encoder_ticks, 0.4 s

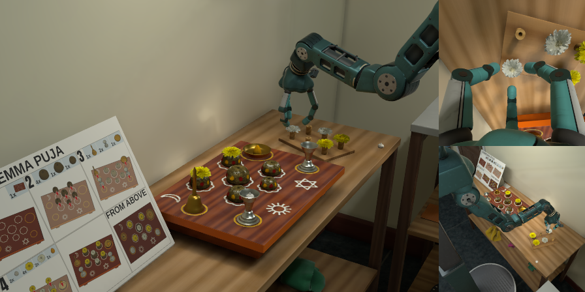R joints 13 25 79 -18 -68 -151, 559 -141 73, 0 0 -100, -76 64 0, 49, tips 0 -32 153, 29 16 153, -29 17 153. Torso joints 697. Base. Camera -166 1531 763, 46 -79 -40, -86 -51 3
2193,2327,2951,1838,1271,327,49,0,-32,153,29,16,153,-29,17,153,697,0,0,2048

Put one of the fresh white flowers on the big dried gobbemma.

2193,2323,2936,1834,1290,335,49,0,-33,153,29,16,153,-29,16,153,697,0,0,2048
